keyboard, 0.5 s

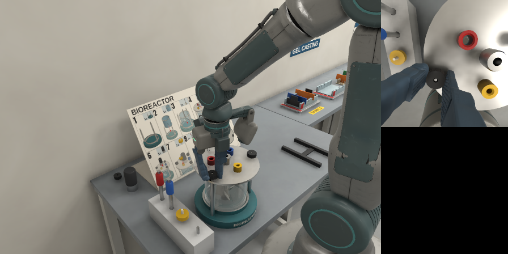R 51 513 641, 1 100 0, 94 -1 34, 26. Base. Camera 698, -2 49 87, 100 4 0

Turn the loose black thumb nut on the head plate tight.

> a3 s13 e60 x26
